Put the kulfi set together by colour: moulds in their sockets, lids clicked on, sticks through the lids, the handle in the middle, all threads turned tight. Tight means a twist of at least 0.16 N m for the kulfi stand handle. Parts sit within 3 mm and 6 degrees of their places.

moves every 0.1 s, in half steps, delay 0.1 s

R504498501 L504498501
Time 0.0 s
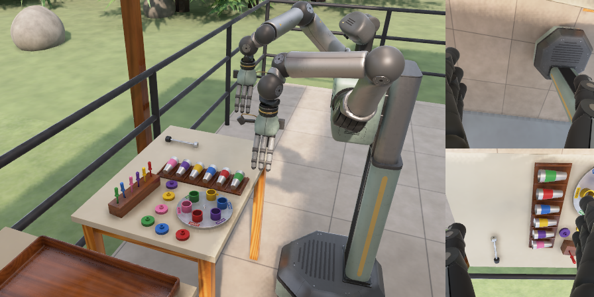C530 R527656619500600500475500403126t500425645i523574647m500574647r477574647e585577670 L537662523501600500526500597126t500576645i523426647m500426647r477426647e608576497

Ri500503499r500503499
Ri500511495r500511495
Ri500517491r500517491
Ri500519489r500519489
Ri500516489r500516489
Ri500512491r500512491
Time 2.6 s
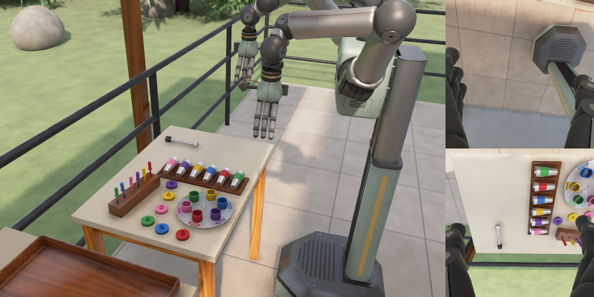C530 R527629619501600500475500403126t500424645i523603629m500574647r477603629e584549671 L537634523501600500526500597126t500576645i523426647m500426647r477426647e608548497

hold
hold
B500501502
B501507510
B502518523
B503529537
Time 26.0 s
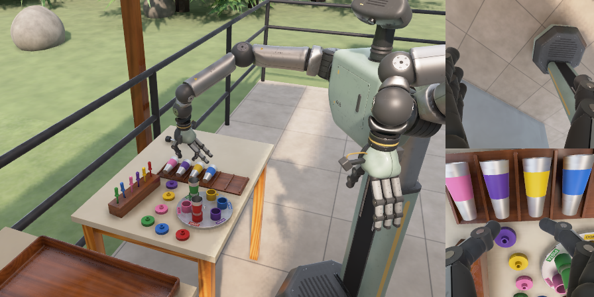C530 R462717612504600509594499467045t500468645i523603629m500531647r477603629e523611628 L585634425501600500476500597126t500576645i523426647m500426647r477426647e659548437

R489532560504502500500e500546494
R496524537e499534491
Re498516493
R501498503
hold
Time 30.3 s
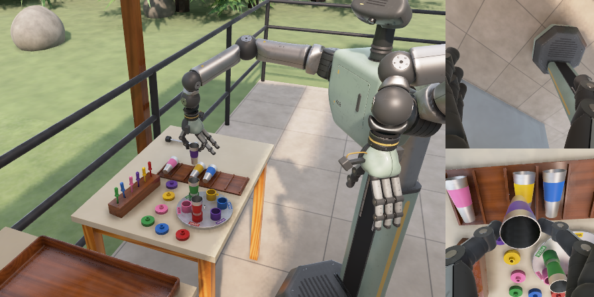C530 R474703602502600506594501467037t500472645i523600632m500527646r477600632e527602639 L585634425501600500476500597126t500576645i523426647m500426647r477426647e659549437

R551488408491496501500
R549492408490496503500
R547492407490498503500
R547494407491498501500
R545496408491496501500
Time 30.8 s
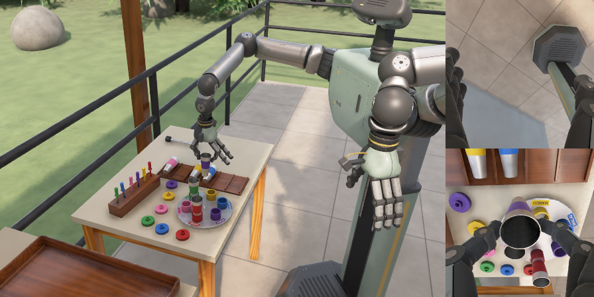C530 R488701576499600499595500470037t500472645i523600632m500527646r477600632e525602634 L585634425501600500476500597126t500576645i523426647m500426647r477426647e659548437

R542496405490496503500e487500452
R539500401492496503500
R534502404493496502500
R527508403493496502500
R516510405493498502500
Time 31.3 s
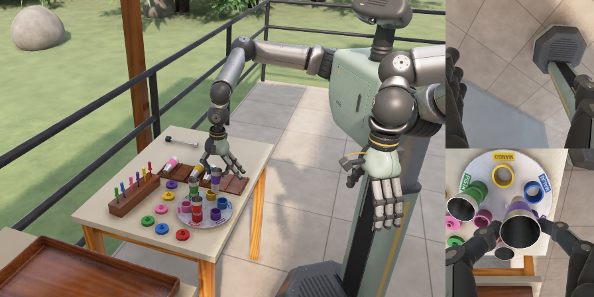C530 R498701549498600492596500473037t500472645i523600632m500527646r477600632e521604618 L585634424501600500476500597126t500576645i523426647m500426647r477426647e659548437

R499516426493498502500
R486514454
R488508480
R497502497
hold
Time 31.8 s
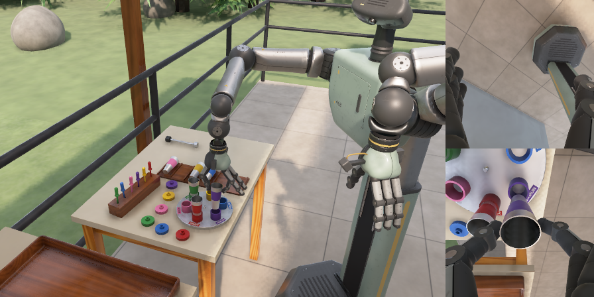C530 R497704534497599488597500474037t500472645i523600632m500527646r477600632e520607608 L585634424501600500476500597126t500576645i523426647m500426647r477426647e659548437

hold
hold
hold
R499498502
R499498504
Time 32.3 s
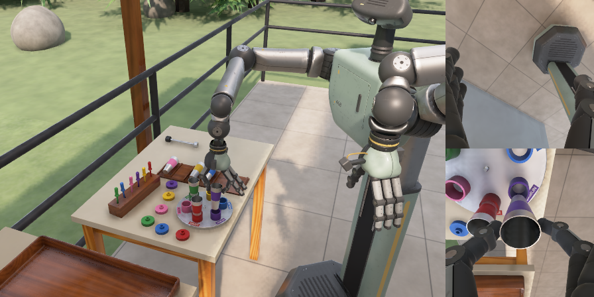C530 R497704534497599488597500475037t500472645i523600632m500527646r477600632e520607608 L585634424501600500476500597126t500576645i523426647m500426647r477426647e659548437

hold
hold
hold
R507510509t500504499i500498501m500493498r500498501
R509522514t500505499i500496503m500491498r500496503
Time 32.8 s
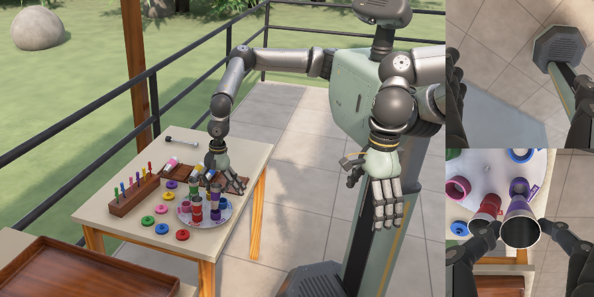C530 R497705534497599488597500475037t500472645i523600632m500527646r477600632e520607609 L585634424501600500476500597126t500576645i523426647m500426647r477426647e659548437

R508530512i500495504r500495504
R503532503503500497500i500494505r500494505
R498530495511500494500i500493505r500493505
R494526489516500491500i500496503r500496503
R495522490512500492500
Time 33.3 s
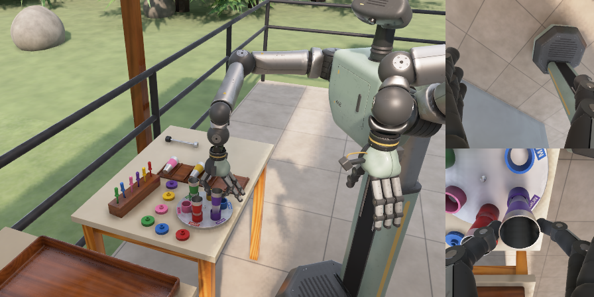C530 R497713535501600494597498475035t500472645i523591638m500525646r477591638e520612601 L585634425501600500476500597126t500576645i523426647m500426647r477426647e659548437

R498518495506500496500i500498501r500498501
R501512503i500499501r500499501
hold
Ri500499501r500499501
Ri500501499r500501499
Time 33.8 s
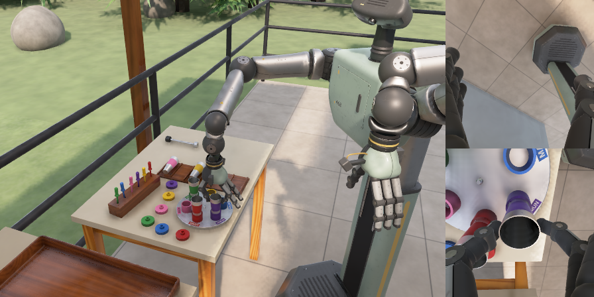C530 R497717534503600498597496474035t500472645i523590639m500525646r477590639e521614597 L585634425501600500476500597126t500576645i523426647m500426647r477426647e659548437

Rt500504499i500501499m500494499r500501499
Rt500501500i500501499m500498500r500501499
Rt500499500i500502499m500501500r500502499
hold
Rt500499500
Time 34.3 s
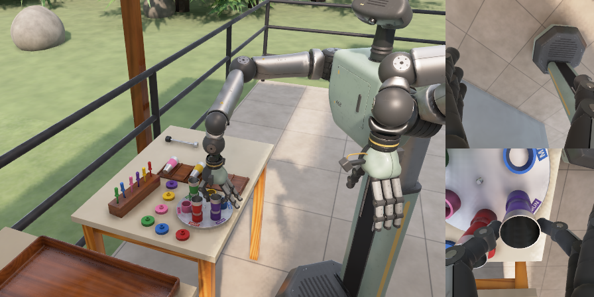C530 R497717534503600498597496474038t500471645i523588641m500527647r477588641e521614597 L585634424501600500476500597126t500576645i523426647m500426647r477426647e659548437

Rt500499500m500501500
Rt500497500m500503500
Rt500497500
Ri500504497r500504497
R501498503i500507495r500507495
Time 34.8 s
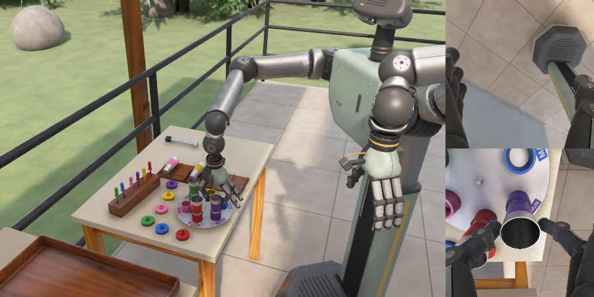C530 R497717534503600498597496474043t500469645i523591639m500530646r477591639e521614597 L585634424501600500476500597126t500576645i523426647m500426647r477426647e659548437

R501494503i500507495m500501500r500507495
R500474504i500507494r500507494e498478499
R497456514i500505495r500505495
R483450538497502501500
R468458565495502502500i500503498r500503498
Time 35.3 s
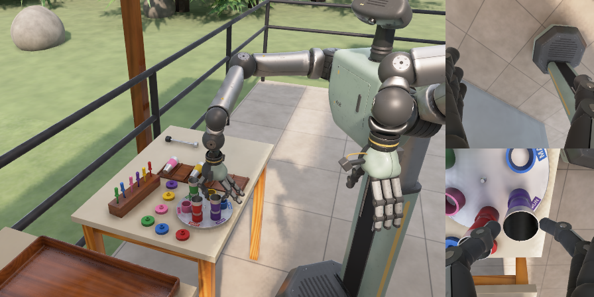C530 R495709537503600498596497474044t500468645i523597634m500530646r477597634e520608602 L585634424501600500476500597126t500576645i523426647m500426647r477426647e659548437

R458472585495502502500
R453486593495502502500i500504497r500504497
R452496595495504502500i500504496r500504496
R452500595495504502500
R452504595493502502500i500503497r500503497
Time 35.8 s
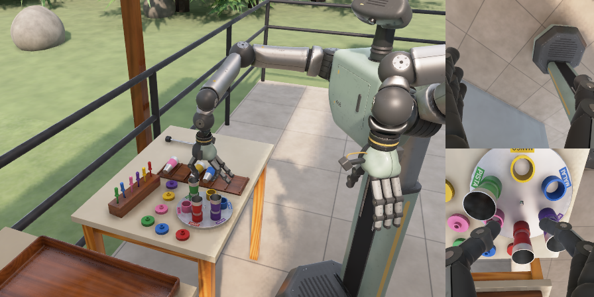C530 R482706561500600492596497471045t500468645i523599632m500530646r477599632e522606623 L585634425501600500476500597126t500576645i523426647m500426647r477426647e659548437

R452506595492502503500i500502498r500502498
R454510594494504504500e514504553
R454512596494504504500e514504542
R453512593494504504500e512506535
R453514591494504504500i500503498r500503498
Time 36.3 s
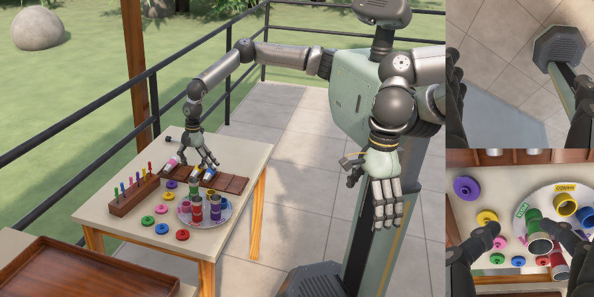C530 R469708584497599486595498469045t500468645i523598633m500530646r477598633e526607637 L585633425501600500476500597126t500576645i523426647m500426647r477426647e659548437

R453518591494504504500
R453518591492502503500i500504496r500504496
R455520592494502504500
R453522591494504504500
R454526589495504502500
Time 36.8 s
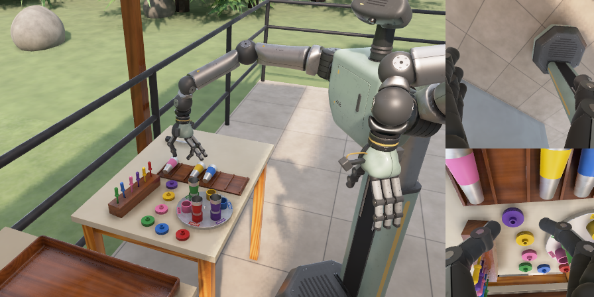C530 R454714612494598480594499466045t500468645i523602630m500530646r477602630e527613641 L585634425501600500476500597126t500576645i523426647m500426647r477426647e659548437

R456528584497502503500
R465530566497502503500
R475526546497502503500
R489514523
hold
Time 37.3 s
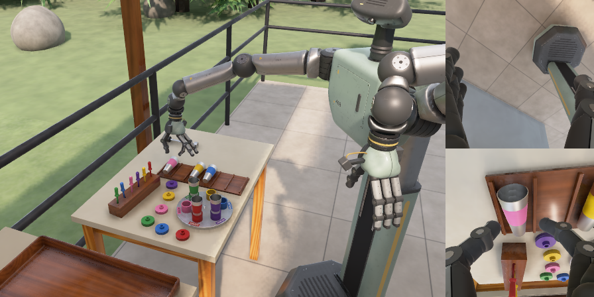C530 R446722627492597477594499465045t500468645i523602629m500530646r477602629e525624631 L584634425501600500476500597126t500576645i523426647m500426647r477426647e659548437

hold
hold
hold
hold
R503498499
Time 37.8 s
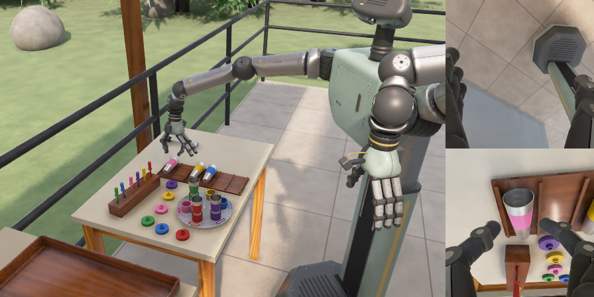C530 R446722628492597477594500465045t500468645i523602629m500530646r477602629e525624632 L585634425501600500476500597126t500576645i523426647m500426647r477426647e659548437

R505498498
hold
hold
hold
R501514498500498500500
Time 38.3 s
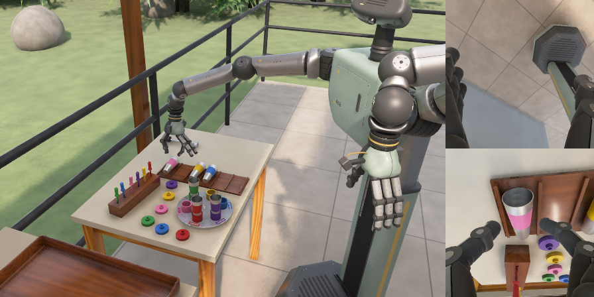C530 R446722627492597477594500465045t500468645i523602629m500530646r477602629e525624632 L585634425501600500476500597126t500576645i523426647m500426647r477426647e659548437

R499532497500496500500
R501542496
R501542498
R502532501
R504520501
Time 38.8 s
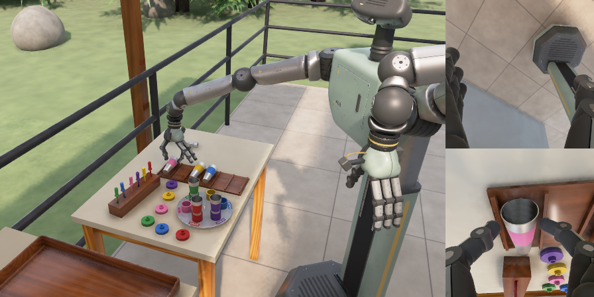C530 R445732627493597477594499467045t500468645i523602629m500530646r477602629e525635623 L585634425501600500476500597126t500576645i523426647m500426647r477426647e659548437

R504508501
R504502500
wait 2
Rt500502500m500498500
Rt500505500m500495500
hold
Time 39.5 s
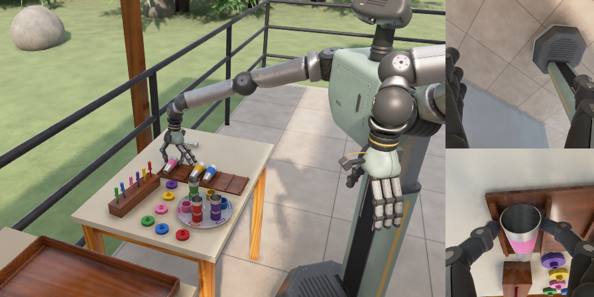C530 R445734627492597477594499466043t500469645i523602629m500530646r477602629e526637623 L585634425501600500476500597126t500576645i523426647m500426647r477426647e659548437

Rt500505500m500495500
Rt500502500m500499500
Ri500499502m500497500r500499502
R504492500i500497503m500497499r500497503
R506468502i500496504r500496504e494464521
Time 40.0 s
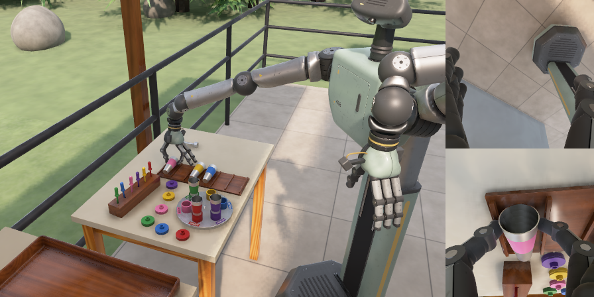C530 R445733627493597477594499466037t500472645i523602630m500527647r477602630e525636623 L585634425501600500476500597126t500576645i523426647m500426647r477426647e659548437

R506440502i500498502r500498502e492436538
R506414500e494424543
R507404498
R502416494500498500500
R498440482501496498500
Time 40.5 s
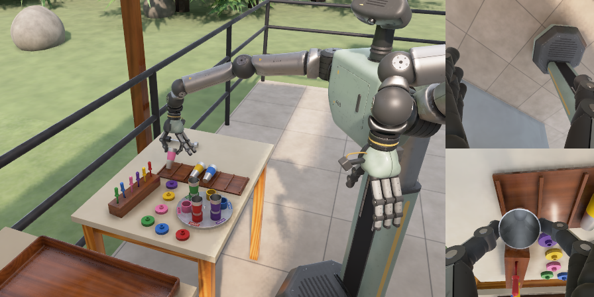C530 R445713627492597477594500467037t500472645i523600632m500526646r477600632e525617634 L585634425501600500476500597126t500576645i523426647m500426647r477426647e659548437

R498454450503490499500
R500460418504484500500
R507470402504482500500
R513478396503480499500
R518484395503478499500
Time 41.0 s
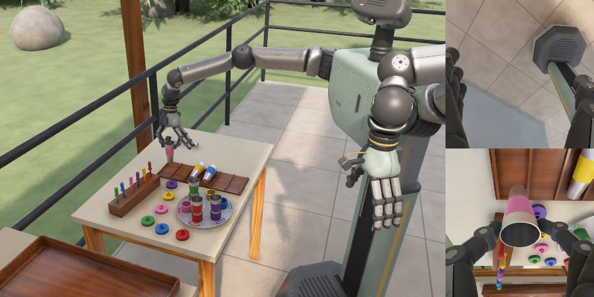C530 R445704608495598479598500478037t500472645i523600632m500526646r477600632e522610626 L585634425501600500476500597126t500576645i523426647m500426647r477426647e659548437

R520488394504478500500
R522490395504478500500
R524492396504476500500
R528494395504476500500
R531496398504478500500
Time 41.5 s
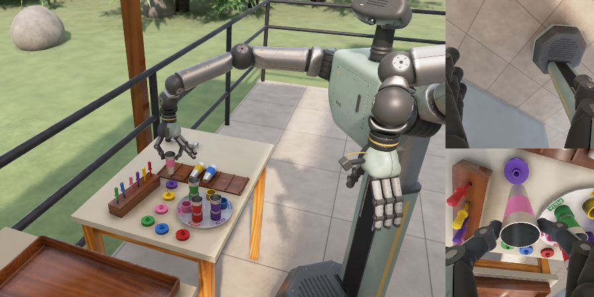C530 R451702576500599483600500503037t500472645i523600632m500526646r477600632e520607612 L585634425501600500476500597126t500576645i523426647m500426647r477426647e659548437

R533498399504478500500
R537500401504480501500
R546504404502480501500
R551506415502482501500
R552508443502486501500
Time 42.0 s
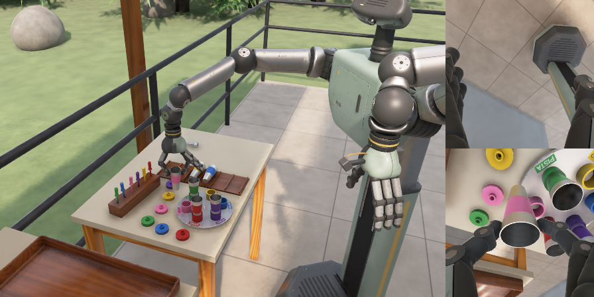C530 R461702551503599487598500520037t500472645i523600632m500526646r477600632e521606597 L585634424501600500476500597126t500576645i523426647m500426647r477426647e660548437

R548508472502490501500
R529504492
hold
hold
hold
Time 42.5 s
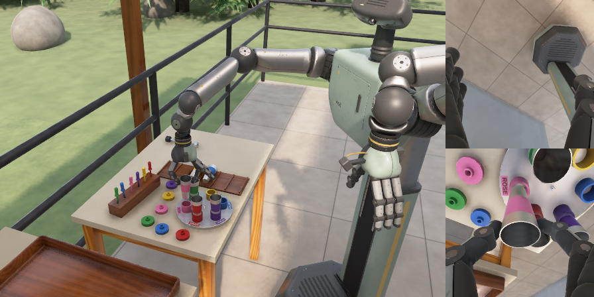C530 R468704545503599488597500526037t500472645i523600632m500526646r477600632e521605599 L585634425501600500476500597126t500576645i523426647m500426647r477426647e660548437

R504498501
hold
R504504500t500503499i500499501m500496499r500499501
R506518491i500498502r500498502
R506528490t500504499i500497502m500495499r500497502
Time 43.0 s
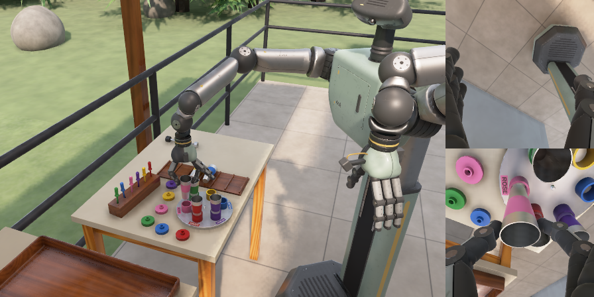C530 R469706544503599488597500526036t500472645i523599632m500526646r477599632e521606598 L585634425501600500476500597126t500576645i523426647m500426647r477426647e660548437

R505532493t500503499
R503532503494500498500i500498502r500498502
R499530513487500495500i500495503r500495503
R497528518484500496500
R499524513488500497500
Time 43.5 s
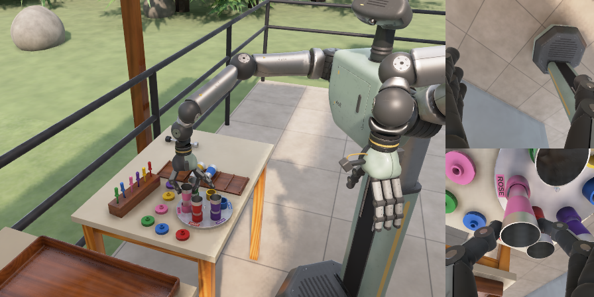C530 R468715544506598481597500526036t500472645i523592637m500526646r477592637e520613600 L585634424501600500476500597126t500576645i523426647m500426647r477426647e660548437

R502518507
R502506501
hold
hold
hold
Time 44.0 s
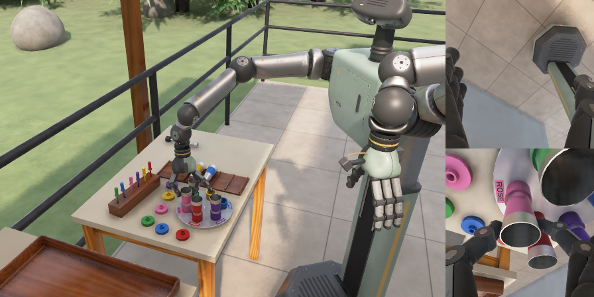C530 R468717544506598479597499526036t500472645i523591637m500526646r477591637e520615601 L585634424501600500476500597126t500576645i523426647m500426647r477426647e660548437

hold
hold
R502498505
hold
hold
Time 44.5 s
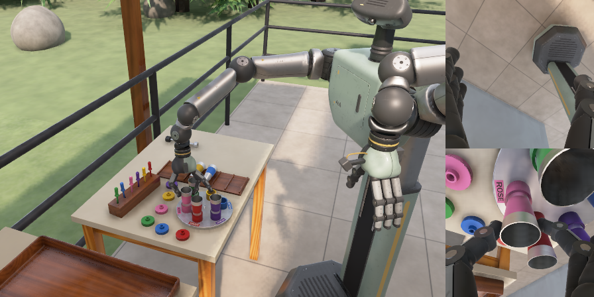C530 R468717545506598479597499526036t500472645i523591637m500526646r477591637e520615601 L585634424501600500476500597126t500576645i523426647m500426647r477426647e660548437

hold
Rt500501500m500497500
Rt500499500m500499500
Rm500501500
Rt500499500
Rt500499500m500501500
Rt500498500m500502500
Rt500497500m500503500
Ri500503498r500503498
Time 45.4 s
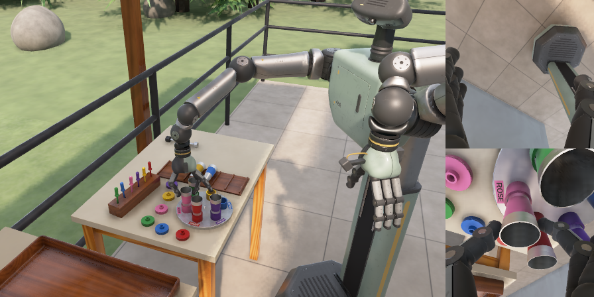C530 R468717545506598479597499526041t500470645i523591637m500529647r477591637e520615601 L585634424501600500476500597126t500576645i523426647m500426647r477426647e660548437

Rt500498500i500507495r500507495
Ri500508495r500508495
R502486505t500499500i500507495r500507495
R502462507502502501500i500505496r500505496
R508448523506508502500
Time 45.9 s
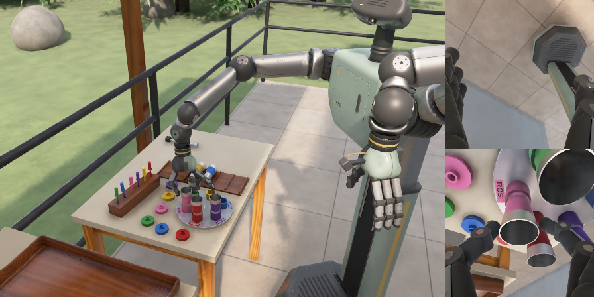C530 R468712545505598480597500525045t500468645i523601630m500530647r477601630e520613603 L585634424501600500476500597126t500576645i523426647m500426647r477426647e660548437

R521448551510514502500e499454551
R530462576514518501500e501458567
R532482592516522502500e506474567
R535498598518524503500e508482566
R535508598519526501500
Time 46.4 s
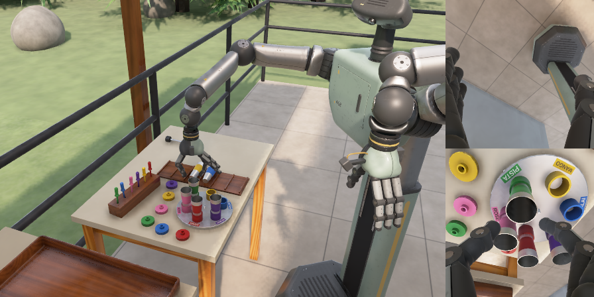C530 R476706568500600494600500505045t500468645i523602630m500530647r477602630e522603621 L585634425501600500476500597126t500576645i523426647m500426647r477426647e659548437

R535514598522526500500
R534518595522526500500
R534522595520526497500
R532526594519526497500
R534532595519526497500
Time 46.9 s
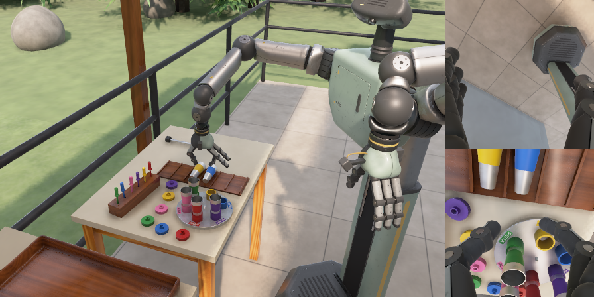C530 R485713594503599512598500480045t500468645i523602630m500530647r477602630e525604633 L585634425501600500476500597126t500576645i523426647m500426647r477426647e659548437

R533536590519524497500
R526538577517520496500
R519538555512514496500
R513528533507508498500
R506512513
